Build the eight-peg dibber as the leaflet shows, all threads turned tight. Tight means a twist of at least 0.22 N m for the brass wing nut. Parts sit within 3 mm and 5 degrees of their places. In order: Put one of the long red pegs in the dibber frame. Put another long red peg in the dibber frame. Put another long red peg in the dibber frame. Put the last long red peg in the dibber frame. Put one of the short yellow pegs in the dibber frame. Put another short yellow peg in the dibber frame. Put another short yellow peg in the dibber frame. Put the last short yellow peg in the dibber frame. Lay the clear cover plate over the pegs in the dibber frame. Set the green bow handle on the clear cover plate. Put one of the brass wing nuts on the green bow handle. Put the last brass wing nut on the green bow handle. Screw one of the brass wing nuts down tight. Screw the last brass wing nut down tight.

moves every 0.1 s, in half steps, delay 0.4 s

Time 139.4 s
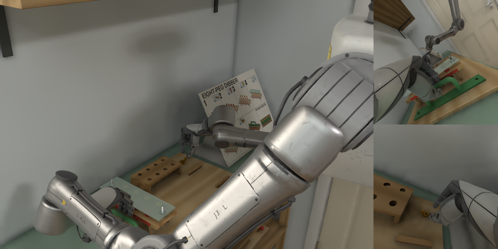C526 R503674552478598504437483575007t516533634i517567636m507547581r489544571e616640510 L459671455530587539447550431015t516465634i525434635m506435635r489434631e495623367

Lt500496499i500501499m500502499r500501500
Lt502484495i499505497m499505498r500502499
Lt503474491i498511495m499508497r500504499
Lt503471488i498514494m500509496r500505498
Lt503473489
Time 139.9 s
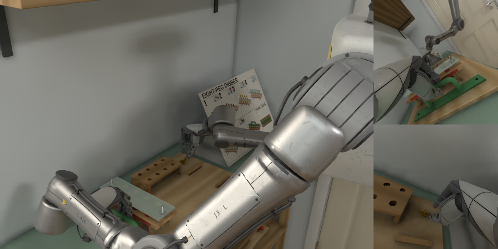C526 R504674552478598504437483575007t516533634i517567636m507547581r489544571e616640510 L459671455530587539447550431012t516465634i525438636m507437636r489437632e495623367

Lt503473489i498515494
Lt503473489
L500494498t503473489
L500488498t503473489
L500474498t503473489
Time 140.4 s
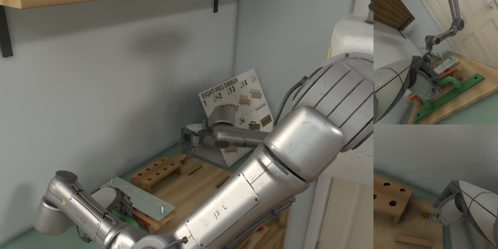C526 R503674552478598504437483575007t516533634i517567636m507547581r489544571e616640510 L459671455530587539447550431008t516462634i525438635m507438635r489438631e495623367

L500460498t503473489
L501442496t503473489
L503428497t503473489
L507420504t503473489
L516420512t503473489
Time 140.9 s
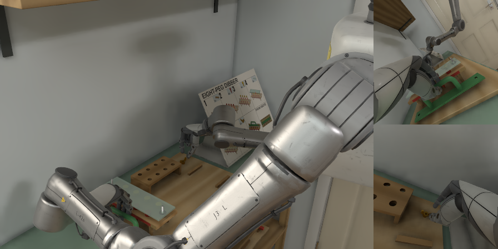C526 R503674552478598504437483575007t516533634i517567636m507547581r489544571e616640510 L459666455530587539447550431008t516462634i525438635m507438635r489438631e494623366

L535436527t502473489
L557462545500496498500t502473489
L577482558500494498500t502473489
L586492562500492498500t502473489
L589496565500492498500t502473489
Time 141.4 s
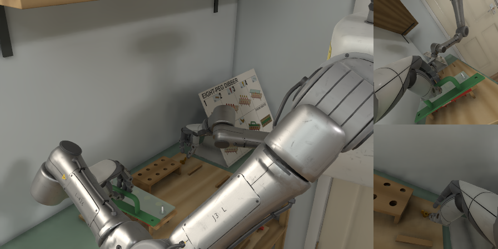C526 R503674552478598504437483575007t516533634i517567636m507547581r489544571e616640510 L462647457530587539447549431008t516462634i525438635m507438635r489438631e493621362

L589496565500492500500t502473489
L587502564500490500500t502473489
L588510562500486498500t502473489
L591520559500482498500t502473489
L591526557500480498500t502473489
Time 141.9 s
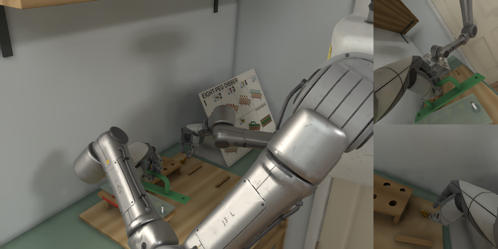C526 R504674552478598504437483575007t516533634i517567636m507547581r489544571e616640510 L484645475528587540453549427008t516462634i525438635m507438635r489438631e502629367

L586530554500478498500t502473489
L578532552500478500500t502473489e554522513
L563542544500482500500t502473489e522510501
L545552534500488500500t502473489e512504501
L526554521t502473489e498500500
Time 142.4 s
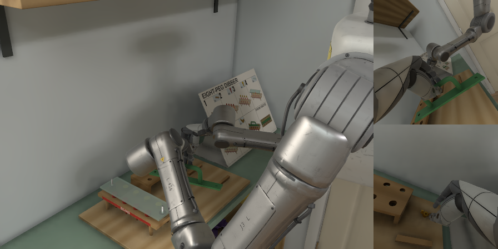C526 R504674552478598504437483575007t516533634i517567636m507547581r489544571e616640510 L507651491523587544466549420008t516462634i525438635m507438635r489438631e520639374

L510552509t502473489e490496498
L500542502t502473489e492498498
L500528500t502473489e498500500
L500514498t502473489
Lt502473489
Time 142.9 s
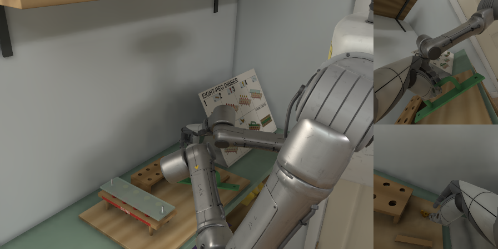C526 R504674552478598504437483575007t516533634i517567636m507547581r489544571e616640510 L518663500519587545474549417008t516462634i525438635m507438635r489438631e523640374

Lt502473489
Lt502473489m499509496
Lt502473489
Lt502473489i497514495
L500498498t502473489
Lt502473489
Lt502473489
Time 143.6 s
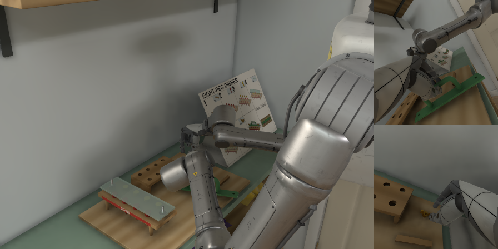C526 R504674552478598504437483575007t516533634i517567636m507547581r489544571e616640510 L518667501519587545474549417008t516462634i525438635m507438635r489438631e523640374

Lt502473489
Lt502473489
L496498499t502473489
L487500503500500502500t502473489
L473502508500502502500t502473489
L464502512500506502500t501473489
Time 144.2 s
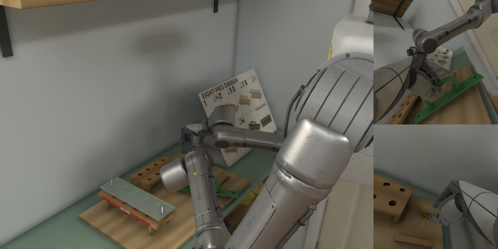C526 R504674552478598504437483575007t516533634i517567636m507547581r489544571e616640510 L517667501519587545474549417008t516462634i524438635m506438635r489439631e523640374

L457500514t501473489
L457500518500502502500t501473489r500503499
L463500518t501473489
L470498515t501473489
L475498510t501473489
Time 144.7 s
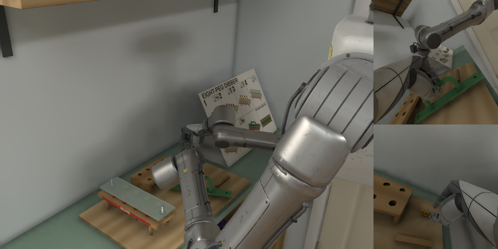C526 R504674552478598504437483575007t516533634i517567636m507547581r489544571e616640510 L510668504519587544471548417008t516462634i524438635m506438635r489439631e515637378

L480496506t501473489
L486498499t501473489
L488498491t501473489
L489498487t501473489i499515494
L491496487t501473489
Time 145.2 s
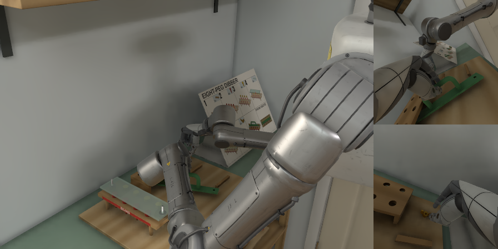C526 R504674552478598504437483575007t516533634i517567636m507547581r489544571e616640510 L501669508519588544470548417008t516462634i524438635m506438635r489439631e509633383

L492498490500496500500t500473489
L495498495500492500500t500473489
L499498498500486502500t500473489i497514494
L501498502500484502500t500473489
L505498505502482500500t500473489
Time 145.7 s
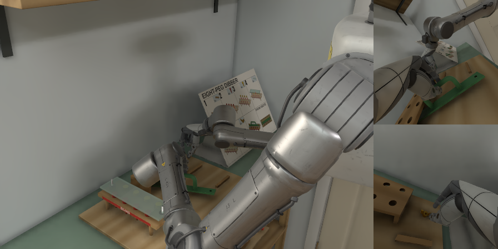C526 R504674552478598504437483575007t516533634i517567636m507547581r489544571e616640510 L499669506519588544471548417008t516462634i525438635m507438635r489439631e508633381

L504496507502480499500t500473489e533516502
L506494508500480498500t500473489e524510502
L506496508500482498500t500473489e518508500
L506494508500482498500t500473489e522510503
L506494508500480498500t500473489e535514508
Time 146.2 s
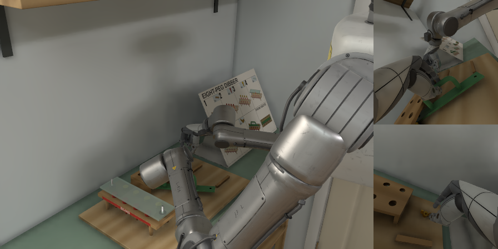C526 R504674552478598504437483575007t516533634i517567636m507547581r489544571e616640510 L499669507512588547484548414008t516462634i524438635m506438635r489439631e516637380

L509496506500480498500t500473489
L511496505500480500500t500473489
L513498505500480500500t500473489e562516517
L514498503500480500500t500473489e553512513
L514498501500480500500t500473489e556512514
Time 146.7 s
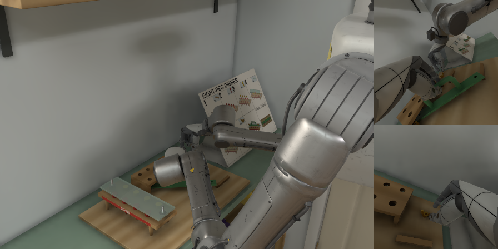C526 R503674552478598504437483575007t516533634i517567636m507547581r489544571e616640510 L500668510506587548501548412008t516462634i524438635m506438635r489439631e525640382

L515498499500480500500t500473489
L513498497500482502500t500473489
L514498493500482502500t500473489e557506512
L513498487500486500500t500473489e541504500
L513498480502490500500t499473489e527504490
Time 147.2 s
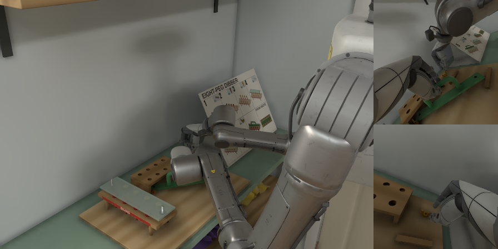C526 R504674552478598504437483575007t516533634i517567636m507547581r489544571e616640510 L503668511498588548517548414008t516462634i524438635m506438635r489439631e542644386

L511498478t499473489e512504482
L513500479t499473489e503504480
L517498479t499473489e497502479
L519498480t499473489i498513495e497502479
L519498480t499473489e503502480
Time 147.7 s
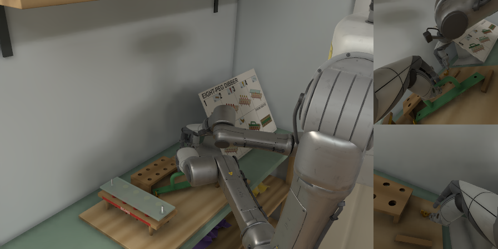C526 R504674552478598504437483575007t516533634i517567636m507547581r489544571e616640510 L506668508492587548526548417008t516463634i524438635m506439635r489439631e552646384

L517498481t499473489
L514498485t499473489
L511498488t499473489
L508498494t499473489
Lt499473489
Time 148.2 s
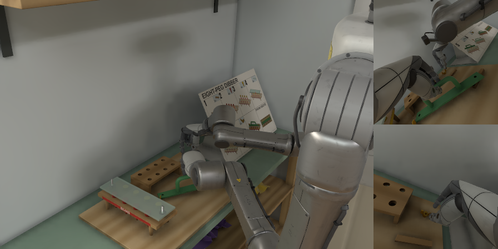C526 R504674552478598504437483575007t516533634i517567636m507547581r489544571e616640510 L511668503492587548526549417008t516462634i524438635m506438635r489439631e554646378

Lt499473489
Lt499473489
Lt499473489
Lt498473489
Lt498473489
Lt498473489
Lt498473489
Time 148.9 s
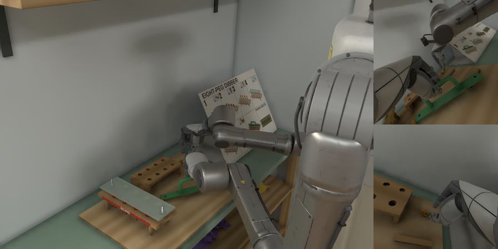C526 R504674552478598504437483575007t516533634i517567636m507547581r489544571e616640510 L512668502492587548526548417008t516462634i524438635m506438635r489439631e555646377

Lt498473489
L501498496t498473489
Lt498473489
L499498496t498473489
Lt498473489
Lt498473489
Lt498473489
Lt498473489
L498494500t497473489
L493486502t497473489
L488470505t497473489
L484454506498504500500t497473489e451496509
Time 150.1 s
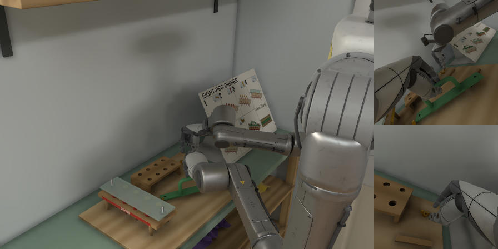C526 R504674552478598504437483575007t516533634i517567636m507547581r489544571e616640510 L512668502492587548526548417008t516462634i524438635m506438635r489439631e555646377

L475438500496514501500t497473489e402488497
L465430492495524503500t497473489e364476486
L455434481496532501500t497473489
L451446474496536501500t497473489
L447460465497540503500t497473489
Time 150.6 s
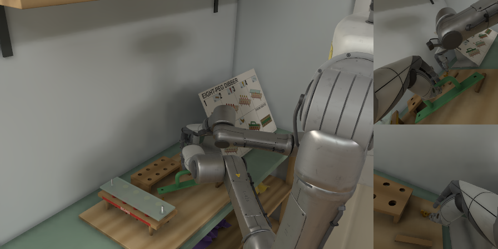C526 R504674552478598503437483575007t516533634i517567636m507547581r489544571e616640510 L508659503494588547522547415008t516462634i524438635m506438635r489439631e544645378

L446472460499540504500t497473489
L445478456500540502500t497473489
L443482455500540500500t497473489e370384460
L436486458501540502500t497473489e389384475
L432490459501540502500t496473489e415400494
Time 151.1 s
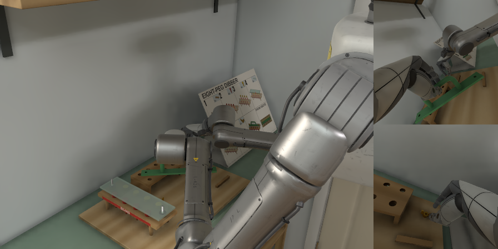C526 R503674552478598504437483575007t516533634i517567636m507547581r489544571e616640510 L496647496506590544492544411008t516462634i524438635m506438635r489439631e502629367

L429496460500538502500t496473489i499513495
L428500464501538502500t496473489
L430504465502540500500t496473489
L442504469502536500500t496473488
L461506480502524500500t496473488
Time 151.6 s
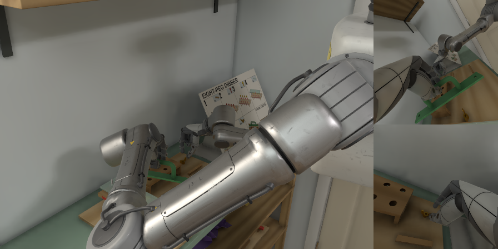C526 R503674552478598504437483575007t516533634i517567636m507547581r489544571e616640510 L479645485519590540460544420008t516462634i524438635m506439635r489439631e477604362

L480506487t496473489
L496504493t496473489
Lt496473489
Lt496473489
Lt496473489
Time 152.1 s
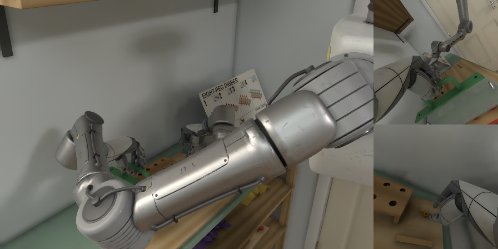C526 R503674552478598504437483575007t516533634i517567636m507547581r489544571e616640510 L466646479527589536441545433008t516462634i525438635m506438635r489439631e474600369

L500498500t496473489
L500498498500502500500t496473489
L502498499t496473489
Lt496473489
Lt496473489
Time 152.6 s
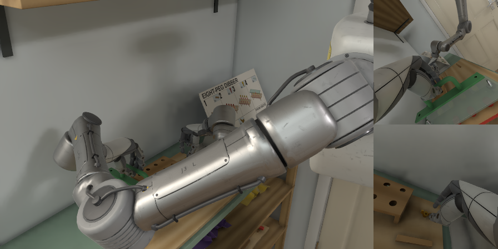C526 R503674552478598504437483575007t516533634i517567636m507547581r489544571e616640510 L466647478527589535441545433008t516462634i525438635m506438635r489439631e474600370

Lt496473489
L501498494t496473489
L503500486502498500500t496473489
L505504479502498499500t496473489
L507506473503498497500t495473489
L506508475t495473489
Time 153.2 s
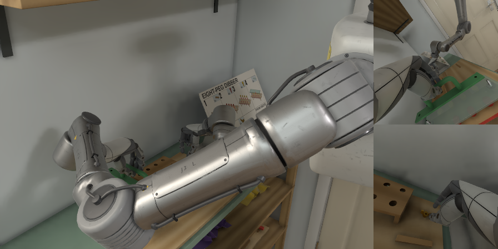C526 R503674552478598504437483575007t516533634i517567636m507547581r489544571e616640510 L466647478528589535440545434008t516462634i525438635m506438635r489439631e474600370

L504512484502500499500t495473489
L503512495t495473489
L504518499500500500500t495473489
L502520499t495473489
L502514499t495473489
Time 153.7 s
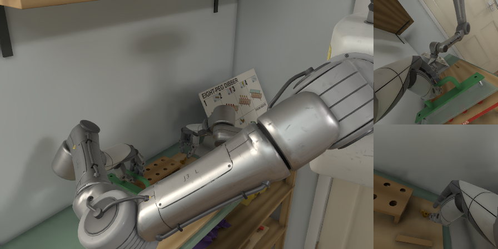C526 R504674552478598504437483575007t516533634i517567636m507547581r489544571e616640510 L467649473528588538442547434008t516462634i525438635m506439635r489439631e476603364

L502506499t495473489
L502502499t495473489
Lt495473489
Lt495473489
Lt495473489
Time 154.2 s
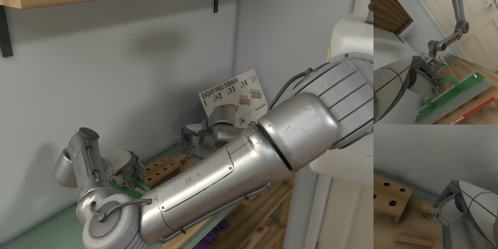C526 R503674552478598504437483575007t516533634i517567636m507547581r489544571e616640510 L467654473529588538442547434008t516462634i525438635m506439635r489439631e477605365

Lt495473489
Lt495473489
Lt495473489
Lt495473489
L502498500t495473489
Lt495473489
Lt495473489
Lt495473489
Lt495474489
Lt497476491i498512496m500508496
R502502499 Lt497489496i499505498m500504498r500501500
R500510498 L502496499t500501500i500500499m499500500r500499500
R500518498 Li500499500m500499500
R500522498 Li500499500m500499500r500499500
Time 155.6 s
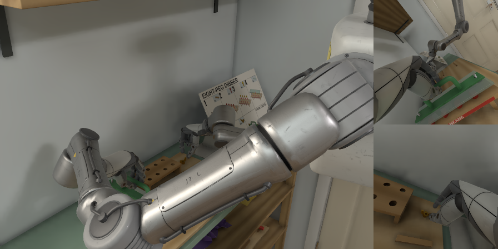C526 R503674552478598504437483575007t516533634i517567636m507547581r489544571e616640510 L467654473529588538442547434008t516463634i525438635m507438635r489439631e478605366

R502520499 Lt500499500i500499501m500499500r500499500
R500512498t500502500i500498500 Lt500501500i500498500m500498500r500498500
Rt501505500i500495500 Lt499505500i500494500m500494500r500493500
R502502499t501506500i501494500 Lt499509500i500491500m500490500r500490500
Rt501505500i501494500 Li500492500m500491500r500490500
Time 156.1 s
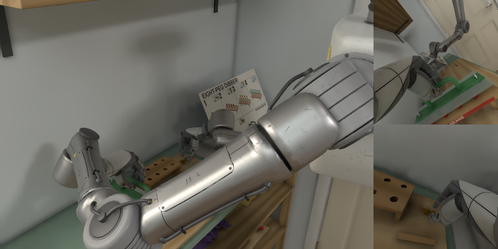C526 R503679552478598504437483575007t516533634i517567636m507547581r489544571e616641509 L467654473529588538442547434013t516465634i525436635m507437636r489438631e477605365

Rt501505500i501494500 Lt499504500i500495500
Rt501505500i501494500 L500492498r500497500e493490502
Rt501505500i500495499 L499482496
Rt500502499m500500499 L491472486
Rt501506497i501492497m500500498r500500499 L484464473500498500500
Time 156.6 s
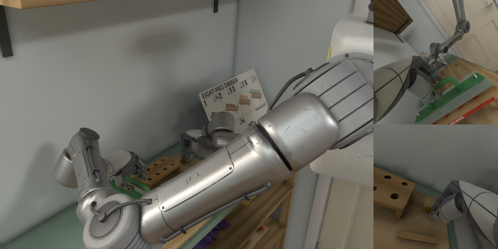C526 R503680552478598504437483575000t517540635i518560636m507547581r489544571e616641508 L467654473529588538442547434031t515474634i525426635m506426635r489426631e477605365

R500486498t501511496i502488496m500500496r500500497 L470466456496492501500
R500468498t501512496i502488496 L456476436490484500500
R496448493t501512496m500500497r500500497 L446484423486480499500
R486434482t501512496m500500497r500500497 L443488419486480499500e495468445
R465440465t501512496m500500497r500500497 L442490416486480499500e494464447
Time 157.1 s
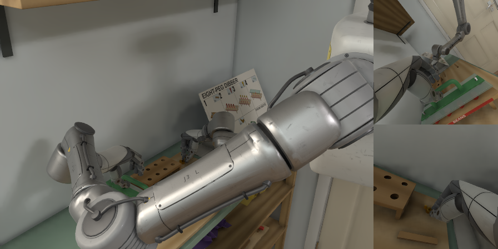C526 R503679552478598504437483575000t517542634i518556636m507547579r489544570e616641509 L463647467527589537443546432032t515474634i525426635m507426636r489425631e475600359

R442460443502498500500t501512496m500500497r500501497 L442490418486480499500e497466452
R429476427t501512496m500500497r500501497 L452492435488484499500e498474465
R424482422501498502500t501512496m500500497r500501497e425502470 L468494453492488498500e499482479
R422484422501498502500t501512496m500500497r500501497e429490489 L483496475496494499500
R422484422501498502500t501512496m500500497e427482505
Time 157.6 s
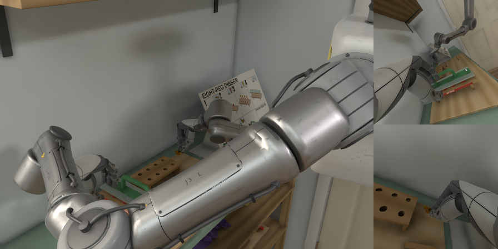C526 R496666544478597504436483575000t517542634i518556636m507547574r489544565e608641508 L447644445522593530458537417032t515474634i525426635m507426636r489425631e475591343

R424484422501498502500t501512496m500501497r500501498e425474521 L504496501
R424484422501498502500t501512496r500501499e423468523
R424482422501498502500t501512496m500501499r500501499e415462519
R424482422t501512496e411456518
R424484424501498502500t501512496e412458499
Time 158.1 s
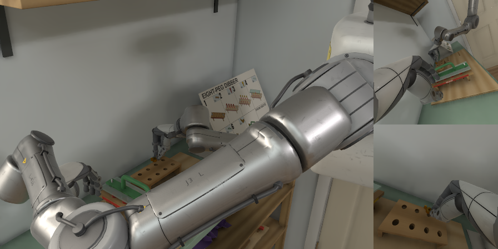C526 R474662522477597506435480574000t517542634i518556636m507547569r489546561e589638506 L442643439521594528463534413032t515474634i525426635m507426636r489425631e475589339

R427484427t501512496e417466470
R441486437500498502500t501512496e432476459
R460488453t501512496
R479492476t501512496
R494494492t501512496
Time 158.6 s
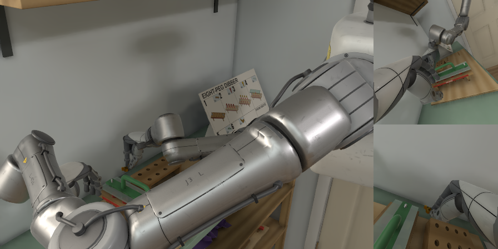C526 R453658501475597508435478573000t517542634i518556636m507548568r489547560e567628505 L442643439521594528463534413032t515474634i525426635m507426636r489425631e475588339

Rt501512496 L503498503
Rt501512496
Rt501512496
Rt501512496
Rt501512496
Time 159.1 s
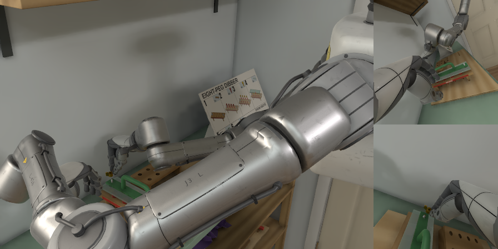C526 R447657495475596507435478572000t517542634i518556636m507548568r489547560e560626500 L442643439521594528463534413032t515474634i525426635m507426636r489425631e475589339

Rt501512496
Rt501512496
Rt501512496
Rt500512496
Rt500512496
Rt500512496
R503498503t500512496
Rt500512496 L503496503
Rt500512496
Rt500512496 L504498501
Rt500512496
R504496499t500512496
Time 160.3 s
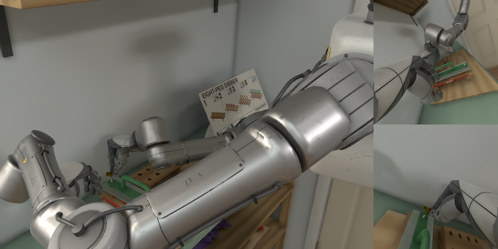C526 R447657495475596507435478572000t517542634i518556636m507548568r489547560e561626501 L442643439521594528463534413032t515474634i525426635m507426636r489425631e475589339

R505498497495504497500t500512496
R505500495489508493500t500512496
R506500491485510492500t500512496
R506500491487510493500t500512496
R505502495493506494500t500512496
R504506499t500512496
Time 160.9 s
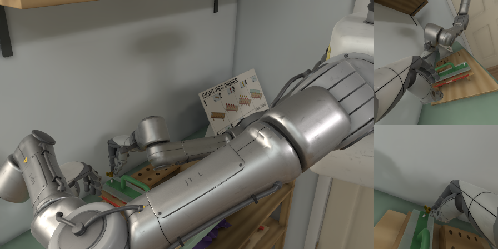C526 R447657494477597504436482575000t517542634i518556636m507548568r489547560e560625499 L442643439521594528463534413032t515474634i525426635m507426636r489425631e475589339

R504508501t500512496
R504508501t500512496
R502506500t500512496
R502504500t500512496
Rt500512496
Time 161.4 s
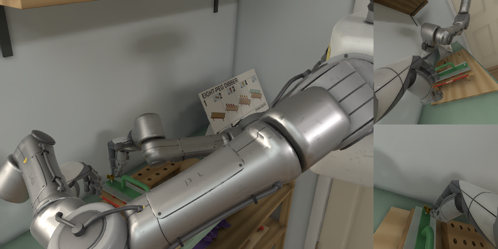C526 R448659493481598499439489579000t517542634i518556636m507548568r489547560e558625497 L442643439521594528463534413032t515474634i525426635m507426636r489425631e475589339

Rt500512496
R504498501t500512496
Rt500512496
Rt500512496
Rt500512496
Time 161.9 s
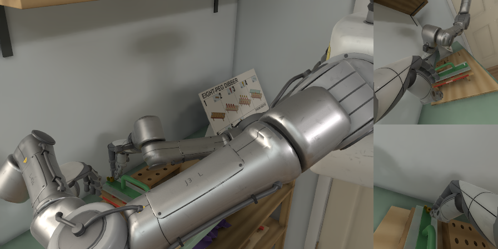C526 R448660493481598499439489579000t517542634i518556636m507548568r489547560e558625496 L442643439521594528463534413032t515474634i525426635m507426636r489425631e475589339

Rt500512496
Rt500512496
Rt500508497i501493497
R504496501t500502499i500498499
Rt500499500i500501500
hold
Rt500499500i500501500
Rt500499500i500501500
R502494500t499496500i499504500
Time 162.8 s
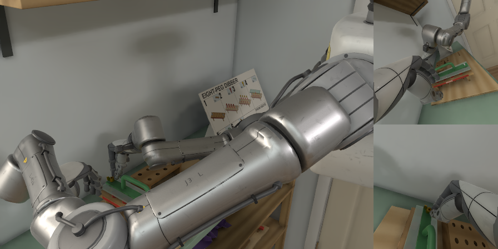C526 R448660493481598499439489579000t517541634i518557636m507548568r489547560e559625496 L442643439521594528463534413032t515474634i525426635m507426636r489425631e475589339

R502484500t499493500i499509500m500498503r500498504
R502468499i499509500m500497505r500499506
R504446501m500500506r500499506e485482521
R508438500498498501500t500499500m500500504r500499506e483474543
R525458500496492501500r500499505e504484552
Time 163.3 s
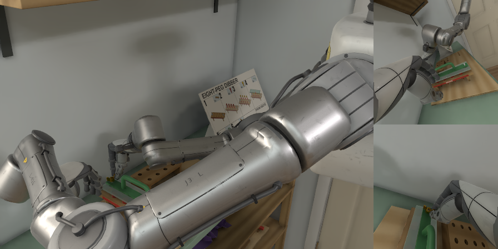C526 R448659493481598499439489579000t516538634i517560636m507548568r489547560e558625497 L442643439521594528463534413032t515474634i525426635m507426636r489425631e475589339

R548490499494486501500t500501500m500500502r500499504e534508545
R571530496489478502500m500500502e571532540
R583558495487472503500m500500502e596542537
R590570495485470503500m500500502e606538538
R592572493485470501500m500500502e606530538 L504498501
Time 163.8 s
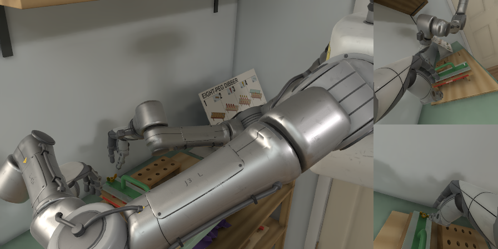C526 R451648492481598497436490576008t516533634i517568636m507546575r489544570e560623506 L442643439521594528463534413032t515474634i525426635m507426636r489425631e475589339

R590572493485472501500m500500502e604522537
R581566495485474503500m499500502
R564550497489478502500m499501502
R544532498494484501500
R523516499
